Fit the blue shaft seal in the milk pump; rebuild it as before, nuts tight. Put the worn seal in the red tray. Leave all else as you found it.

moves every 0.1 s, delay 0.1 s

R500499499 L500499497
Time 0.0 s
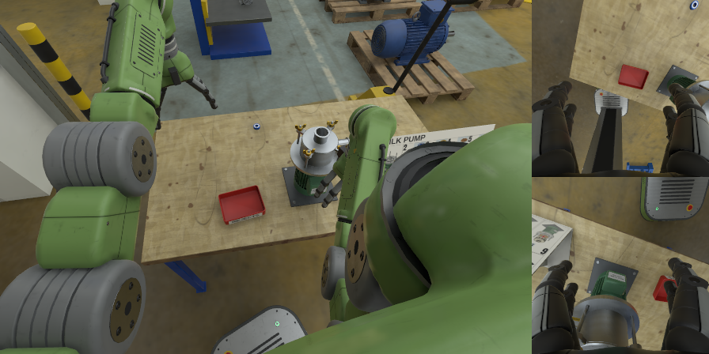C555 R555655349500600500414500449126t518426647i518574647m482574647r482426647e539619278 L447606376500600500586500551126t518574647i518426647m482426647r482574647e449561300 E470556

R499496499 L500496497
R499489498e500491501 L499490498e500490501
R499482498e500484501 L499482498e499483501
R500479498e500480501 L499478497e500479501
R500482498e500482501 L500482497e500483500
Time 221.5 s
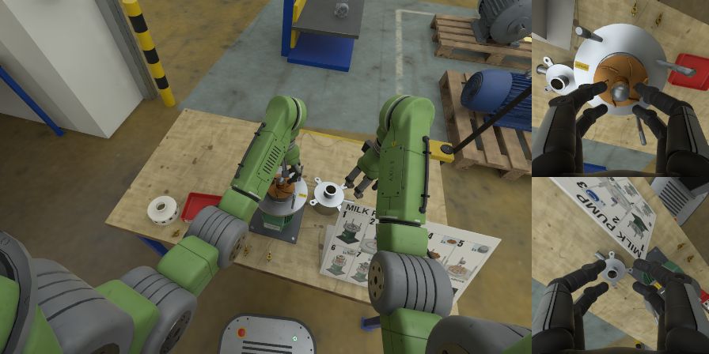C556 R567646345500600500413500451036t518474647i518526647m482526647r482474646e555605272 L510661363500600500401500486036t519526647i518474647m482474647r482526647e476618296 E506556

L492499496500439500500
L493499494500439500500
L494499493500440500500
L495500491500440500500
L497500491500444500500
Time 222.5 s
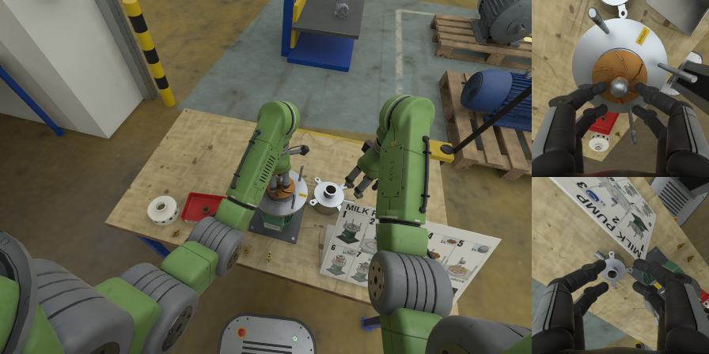C556 R567646345500600500413500451036t518474647i518526647m482526647r482474646e555605272 L506661359500600500521500402036t519526647i518474647m482474647r482526647e474625294 E506556

L499499499501502500500t500492500i500509500m500509500r500491500
Lt500496500i500503500m500503500r500497500
Lt500494498i500509497m500509497r500491497
Lt500488495i500518493m500518493r500482493
L500499500500504500500t500482493i500527489m500526489r500474489
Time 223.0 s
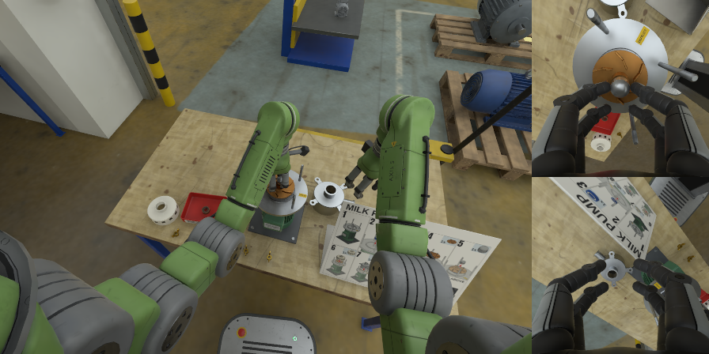C556 R567646345500600500413500451036t518474647i518526647m482526647r482474646e555605272 L506661359500600500520500402024t519520646i518480646m482480646r482520646e474625294 E506556

L500499502500524500500t500486495i500522491m500517493r500483493
L500499505500545500500t500486495i500522492r500491497
L502499507500557500500t500484494i500524490m500511496r500489496
L503499507500561500500i500525489m500512495r500489495
L505499506500561500500
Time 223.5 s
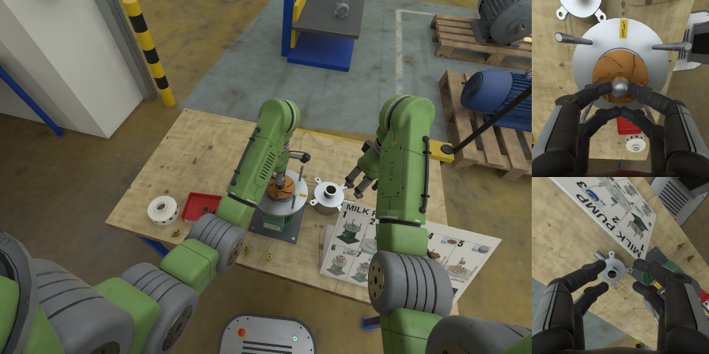C556 R567646345500600500413500451036t518474647i518526647m482526647r482474646e555605272 L507661361500600500467500406019t519517645i518482646m482494641r482505642e474623295 E506556

L507499504500560500500r500489494
L508499502500560500500
L508499501500561499500
L509499498500561499500
L509499496501561499500
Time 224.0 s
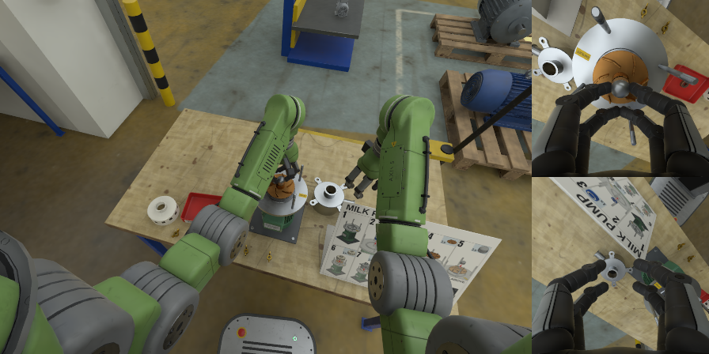C556 R567646345500600500413500451036t518474647i518526647m482526647r482474646e555605272 L510661364500600500401500487019t519517646i518482646m482494642r482505642e476618297 E506556

L508499494501560500500
L507499493500560500500
L506499491500560500500
L504499490500561500500
L502499489500561500500
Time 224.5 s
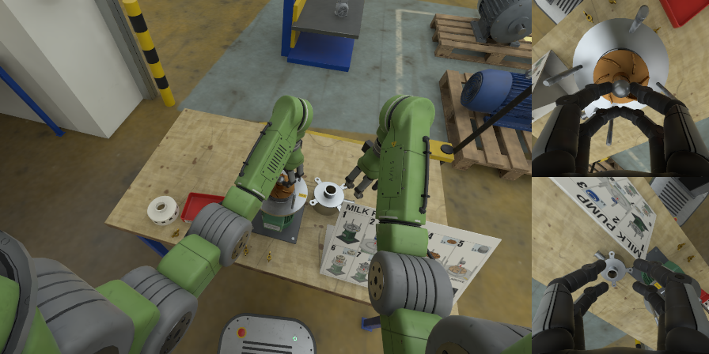C556 R567646345500600500413500451036t518474647i518526647m482526647r482474646e555605272 L514661362500600500443500582019t519518646i518483646m482494642r482505642e477614296 E506556

L500499489500560500500
L498499489500560500500
L496499490499560500500
L494499491499560500500
L492499492500560500500
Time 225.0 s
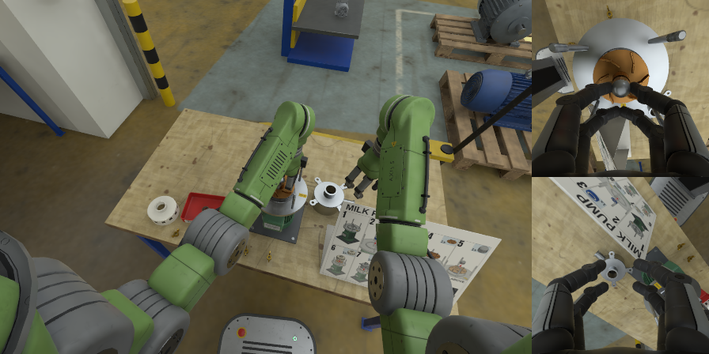C556 R567646345500600500413500451036t518474647i518526647m482526647r482474646e555605272 L515661358500600500547500588018t519518646i518483646m482494642r482505642e476612292 E506556

L491499494500561500500
L490499495500561500500
L490499498500561500500
L490499499500560500500
L491499501500560500500
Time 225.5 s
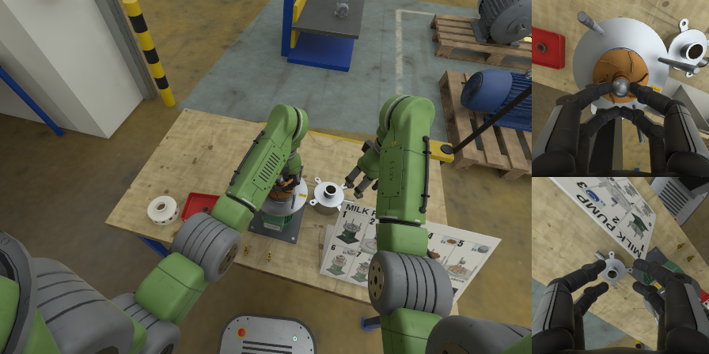C556 R567646345500600500413500451036t518474647i518526647m482526647r482474646e555605272 L511661355500600500600500498018t519517646i518483646m482494642r482505642e473608288 E506556

L492499503500556500500
L495499502500536500500
L498499500500514500500
hold
hold
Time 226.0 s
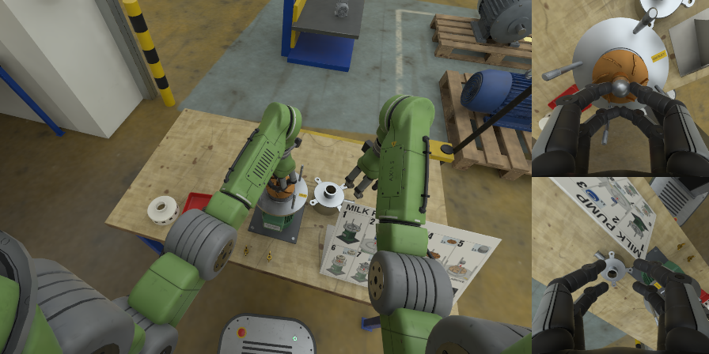C556 R567646345500600500413500451036t518474647i518526647m482526647r482474646e555605272 L508661357500600500571500430018t519517646i518483646m482494642r482505642e472605288 E506556

Lt499487495i501519493m500509496r500491496
L500499498500499500500t500496499i500507498m500503499r500497499
Lt500501500i500499500m500499500r500501500
L500499498500497500500t500501500m500499500r500501500
L502500497501477500500t500502500i500499500m500498500r500502500
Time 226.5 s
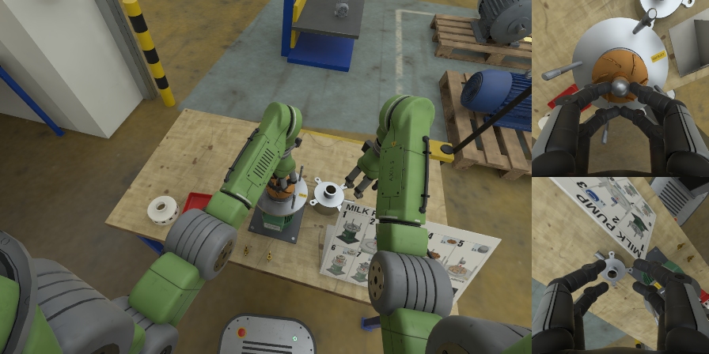C556 R567646345500600500413500451036t518474647i518526647m482526647r482474646e555605272 L508661357500600500572500431022t519519646i518481647m482493643r482507642e472605288 E506556

Re500501502 L505500495500454500500t500502500i500499500m500498500r500502500e502497499
L507499495500442500500t500506500i500495500m500492501r500508501
L509499497500440500500t500507500i500493500m500487503r500514503
L509500499500440500500t500504500i500495500m500486503r500514503
L508499502500440500500i500498500m500489503r500511503
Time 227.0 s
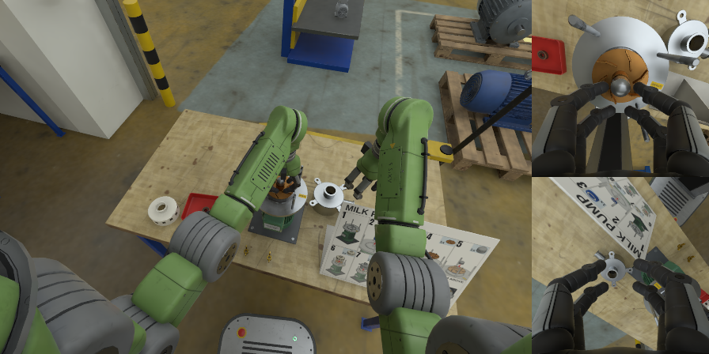C556 R567647345500600500413500451036t518474647i518526647m482526647r482474646e555607272 L511662355500600500599500510035t519526646i518475647m482483644r482517644e473607288 E506556

L507499504500439500500t499500500
L506499505500439500500
L505499506500439500500m500498500r500502500
L503499507500440500500
L501499508500440500500m500499500r500501500
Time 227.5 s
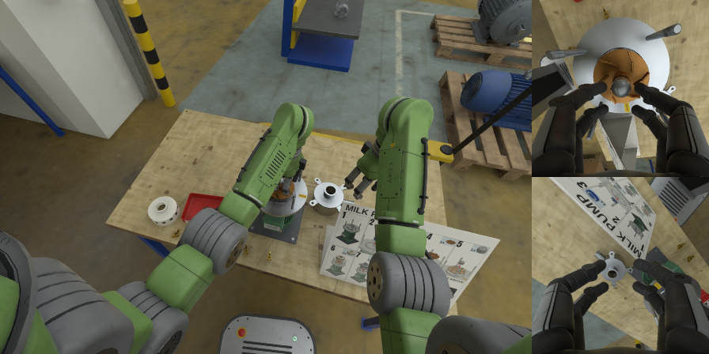C556 R567647345500600500413500451036t518474647i518526647m482526647r482474646e555606272 L515662358500600499536500593036t518526646i518474647m482475646r482525646e476611292 E506556

L499499508500440500500
L497499508500439500500
L495499507500439500500
L494499506500440500500
L492499505500440500500
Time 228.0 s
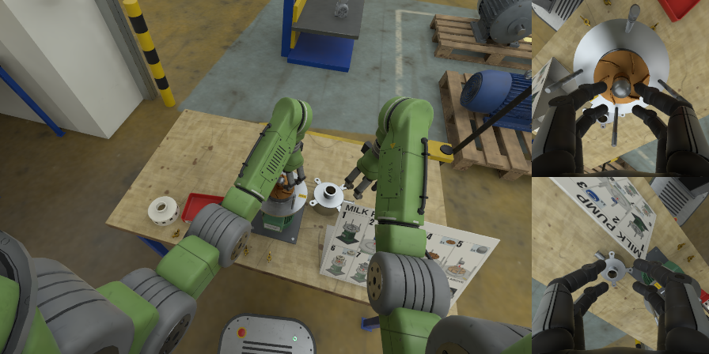C556 R567647345500600500413500451036t518474647i518526647m482526647r482474646e555606272 L514662363501600500433501575036t518526646i518474647m482474646r482526646e477614296 E506556

L491500503500440501500
L490499501500440500500
L490499499500440500500
L490499497500440500500
L491500495500439500500
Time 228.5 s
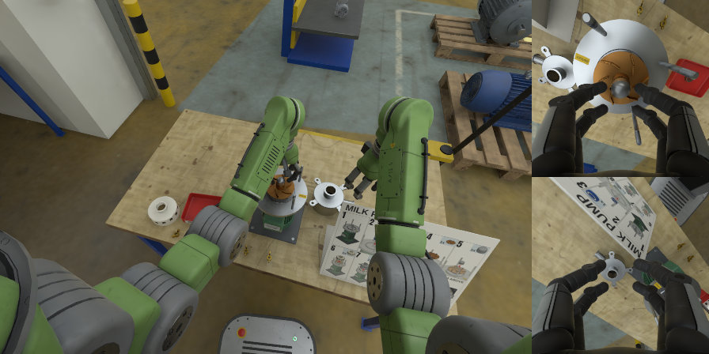C556 R567647345500600500413500451036t518474647i518526647m482526647r482474646e555606272 L510662364500600500401500486036t518526646i518474647m482474646r482526646e476618297 E506556

L492500494500439500500
L493499492500440500500
L495499491500440500500
L497500490499440500500
L499500490499444500500
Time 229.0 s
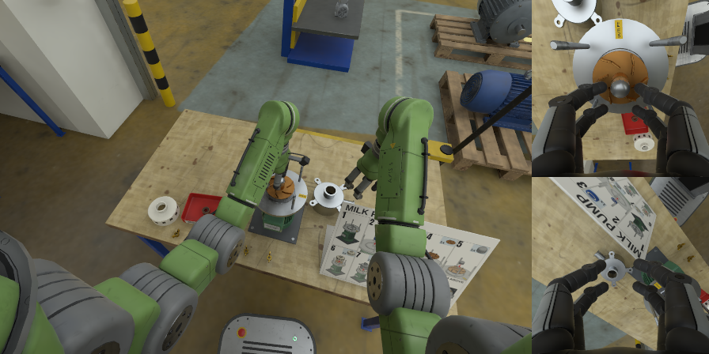C556 R567647345500600500413500451036t518474647i518526647m482526647r482474646e555606272 L507662361500600501478501402036t518526646i518474647m482474646r482526646e474624295 E506556

L499499494500464500500
L499499497500486500500
hold
hold
L499499499500501500500t500498500i500503500m500502500r500498500
L499499499500502500500t500492500i500508500m500508500r500492500
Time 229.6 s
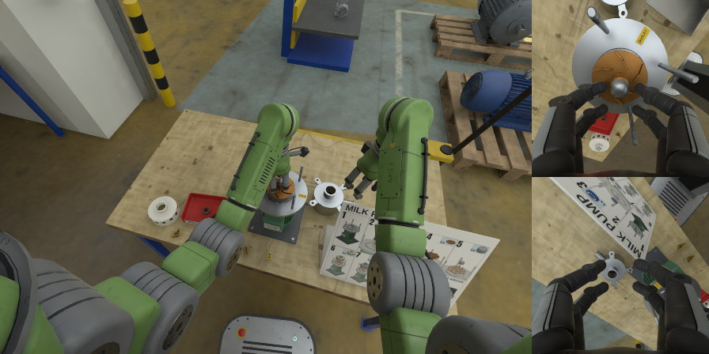C556 R567647345500600500413500451036t518474647i518526647m482526647r482474646e555606272 L506662359500600500521500402036t518526646i518474647m482474646r482526646e474626294 E506556

Lt500489500i500511500m500511500r500489500
Lt500496499i500507498m500506498r500494498
Lt500492497i500515494m500514495r500486495
L500499500500504500500t500486493i500524489m500520490r500480490
L500499502500524500500t500484493i500525489m500520491r500480491
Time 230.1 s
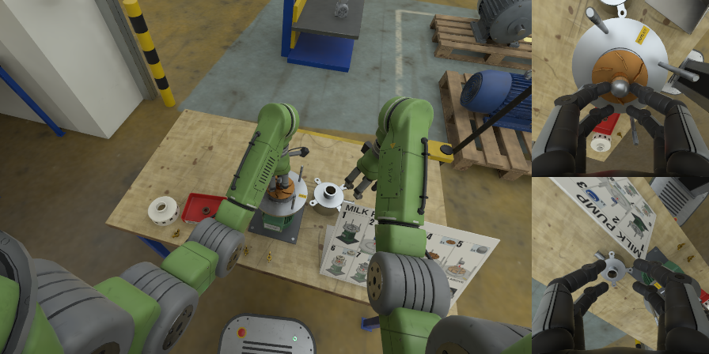C556 R567647345500600500413500451036t518474647i518526647m482526647r482474646e555606272 L506662359500600500519500402022t518519646i518481646m482485645r482515644e474626294 E506556

L500498505500545500500t500482493i500526489m500514494r500486494
L502498507500557500500
L503498507501560500500
L505498506501561499500
L507499504500560499500
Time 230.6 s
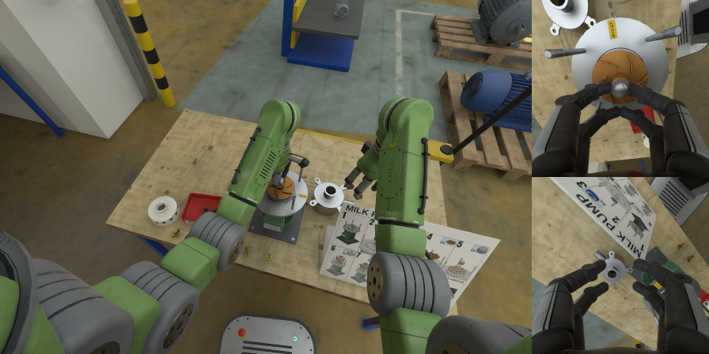C556 R567647345500600500413500451036t518474647i518526647m482526647r482474646e555606272 L507662362499600500446500416019t518517646i518482646m482494642r482506641e475622296 E506556

L508499503500560500500
L509498501500560500500
L509498498500561500500
L509499496500561499500
L508499494500560499500
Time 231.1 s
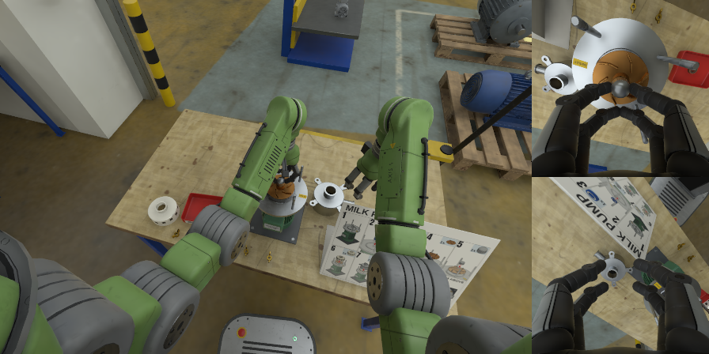C556 R567647345500600500413500451036t518474647i518526647m482526647r482474646e555606272 L511662364500600500400500509019t518517646i518482646m482494642r482506642e477618297 E506556

L507499493500560500500
L505499491500560500500
L504499490500560500500
L502499489500560500500
L500499489500561500500
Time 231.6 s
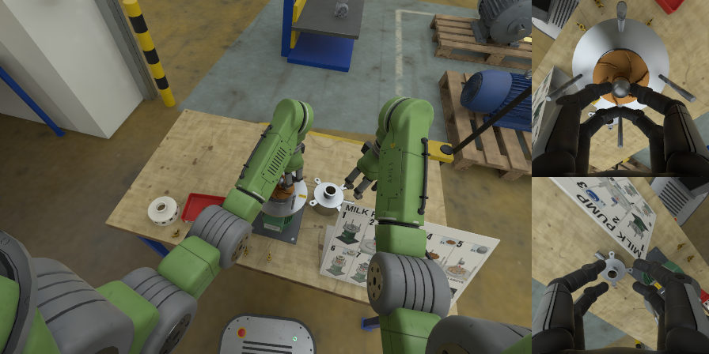C556 R567647345500600500413500451036t518474647i518526647m482526647r482474646e555606272 L515663361500600500462500593019t518518646i518483646m482494642r482506642e477615295 E506556

L498499489500561500500
L496499490500560500500
L494499491499560500500
L492499492499560500500
L491499494500560500500
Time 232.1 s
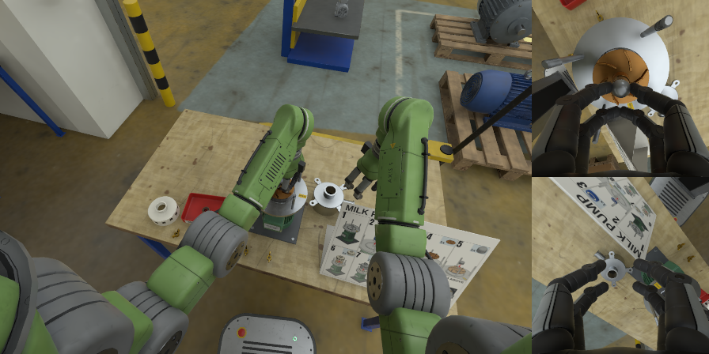C556 R567647345500600500413500451036t518474647i518526647m482526647r482474646e555606272 L514663357500600500565500576019t518518646i518483646m482494642r482506642e476613291 E506556

L490499495500561500500
L490499497500561500500
L490499499500561500500
L491499502500560500500
L492499503500556500500
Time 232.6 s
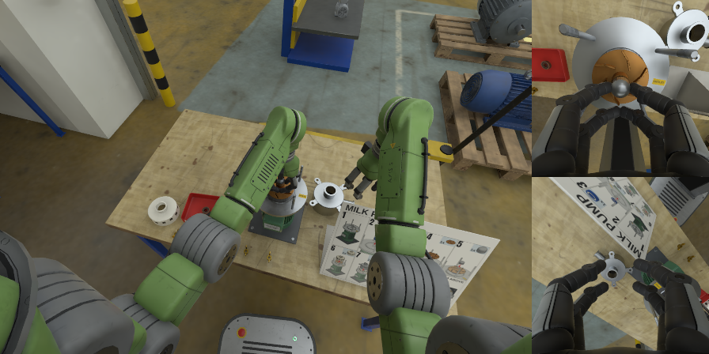C556 R567647345500600500413500451036t518474647i518526647m482526647r482474646e555606272 L510663355500600500597500476019t518517646i518482646m482494642r482506642e473609288 E506556

L495499502500536500500
L498499500500514500500
hold
hold
hold
hold
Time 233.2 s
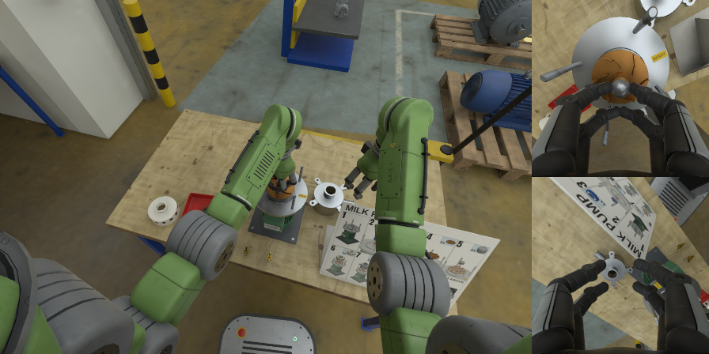C556 R567647345500600500413500451036t518474647i518526647m482526647r482474646e555606272 L508663357500600500571500430019t518517646i518482646m482494642r482506642e472606288 E506556

hold
L500498498
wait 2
Lt500487495i500520492m500509496r500491496
Lt500496499i500507498m500503499r500497499
Lt500501500i500499500m500499500r500501500
L500499498500497500500t500501500i500499500m500499500r500501500
L503499496500476500500t500502500i500499500m500498500r500502500
L506499495501454500500t500502500i500499500m500498500r500502500
L507500496501442500500t500506500i500496499m500492501r500508501
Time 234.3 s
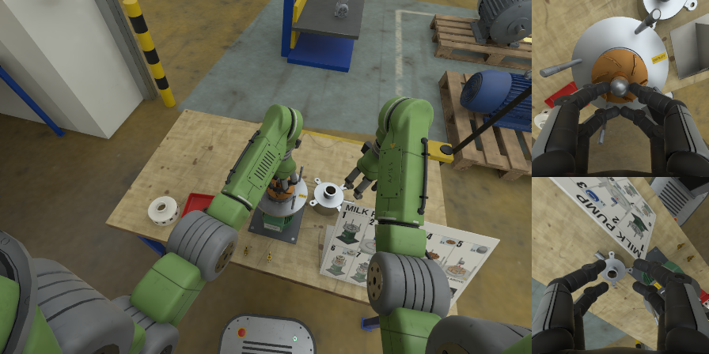C556 R567647345500600500413500451036t518474647i518526647m482526647r482474646e555606272 L508662356500600499580500440024t518519646i518479647m482492642r482508642e472607288 E506556

L508500497500440500500t500506500i500494499m500487503r500513503
L508499499500440500500i500496499m500486503r500514503
L508499501500440500500i500498500m500489503r500511503
L507500503500439500500
L507500505500439500500m500496501r500504501
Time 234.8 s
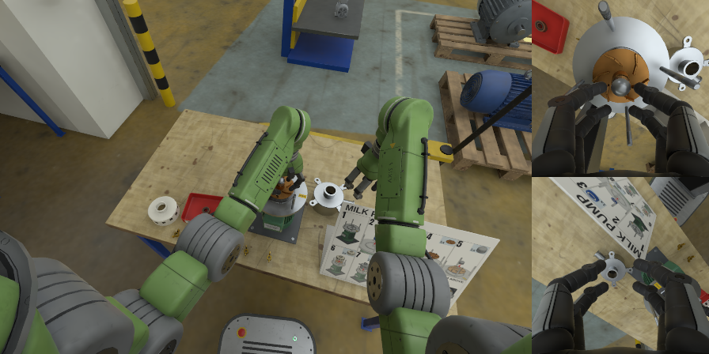C556 R567647345500600500413500451036t518474647i518526647m482526647r482474646e555607272 L513662356500600500591501542036t518526646i518474646m482478645r482522645e475612290 E506556

L505499507500440500500
L503499507501440500500
L500499507501439500500
L499499507500439500500
L497499508500440500500
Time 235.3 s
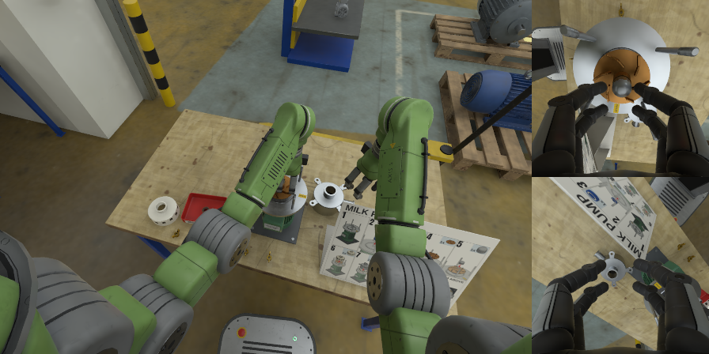C556 R567647345500600500413500451036t518474647i518526647m482526647r482474646e555606272 L515663359500600500504500600036t518526646i518474646m482474646r482526646e477615294 E506556

L495499508500440500500
L493499507501440500500
L492499505501440500500
L491500502500440500500
L491499501500439500500
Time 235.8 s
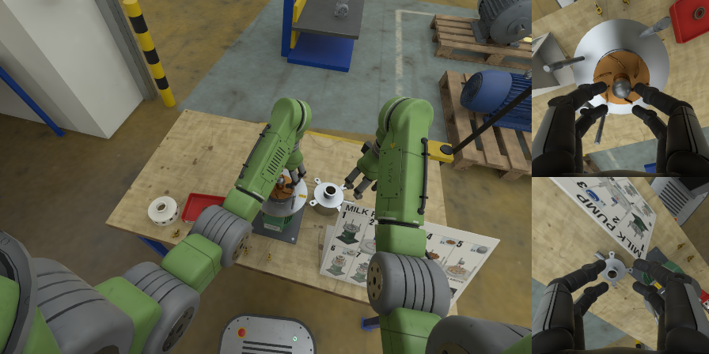C556 R567647345500600500413500451036t518474647i518526647m482526647r482474646e555606272 L513663363500600500413500550036t518526646i518474646m482474646r482526646e477618297 E506556

L490499499500439500500
L490499498500440500500
L491499496500440500500
L492499494500440500500
L493499492500440500500
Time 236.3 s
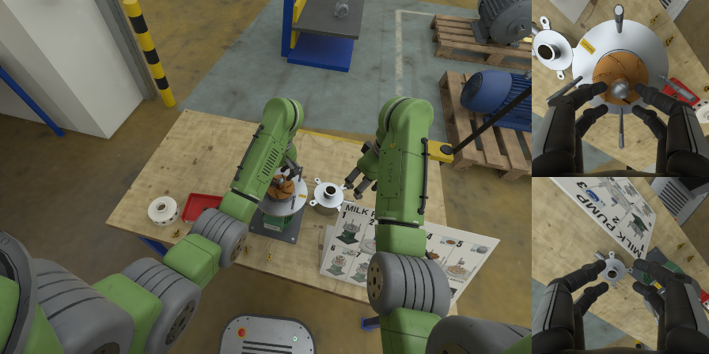C556 R567647345500600500413500451036t518474647i518526647m482526647r482474646e555606272 L509662363500600500416500445036t518526646i518474646m482474646r482526646e475622297 E506556

L495500490500440500500
L497500490500440500500
L498499490500444500500
L499499494500464500500
L499499497500486500500
